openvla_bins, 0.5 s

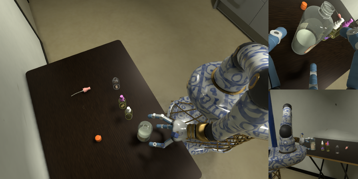R 88 177 784, -89 4 44, 20 -86 48, 118, tips 0 -67 147, 58 34 147, -58 34 147. Camera 859, 1 -48 -88

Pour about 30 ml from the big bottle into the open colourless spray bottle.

101 130 141 128 128 128 194 128 133 128 125 126 128 131 126 128
